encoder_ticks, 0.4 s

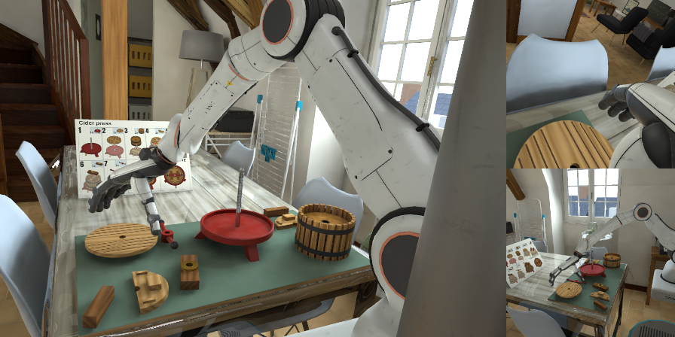R joints -15 39 89 44 34 -73, 705 298 79, -9 14 -99, 76 65 2, 136, tips 20 -38 162, 30 171 161, 6 171 162, -18 173 157, -41 168 129. Torso joints 461. Base. Camera -160 338 463, 88 -40 -25, -39 -92 9
1876,2492,3060,2546,2439,1217,136,20,-38,162,30,171,161,6,171,162,-18,173,157,-41,168,129,461,0,0,2048

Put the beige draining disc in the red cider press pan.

1872,2521,3067,2597,2413,1168,136,21,-39,161,30,171,161,6,171,162,-18,173,157,-41,168,129,461,0,0,2048
